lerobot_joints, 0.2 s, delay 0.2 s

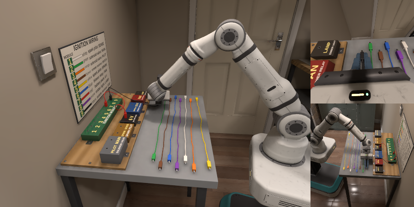R joints -3 35 102 -73 57 -53, 655 -143 865, 24 -79 -57, -95 -30 0, 11. Torso joints 364. Base. Camera 279 785 1350, 36 -81 -46, -92 -39 -4
{"j1.pos": -3.4, "j2.pos": 35.4, "j3.pos": 101.8, "j4.pos": -73.1, "j5.pos": 56.6, "j6.pos": -52.5, "grip.pos": 10, "t1.pos": 363.7, "forward.pos": 0.0, "left.pos": 0.0, "turn_left.pos": 0.0}

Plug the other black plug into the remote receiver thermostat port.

{"j1.pos": -2.6, "j2.pos": 30.4, "j3.pos": 98.1, "j4.pos": -60.5, "j5.pos": 57.0, "j6.pos": -57.9, "grip.pos": 0, "t1.pos": 363.7, "forward.pos": 0.1, "left.pos": 0.0, "turn_left.pos": 0.0}
